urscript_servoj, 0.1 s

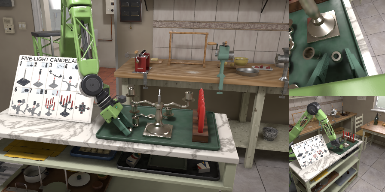R joints 17 38 119 92 33 37, 836 -103 17, 49 41 -76, 65 -76 0, 47. Torso joints 572. Base. Camera 1585 -669 511, -71 61 -34, 65 76 1
servoj([0.3003, 0.6662, 2.0700, 1.6082, 0.5740, 0.6522])
rq_move(139)
set_torso([0.572])
set_base([0.000, 0.000, 0.0000])

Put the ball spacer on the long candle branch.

rq_move(198)
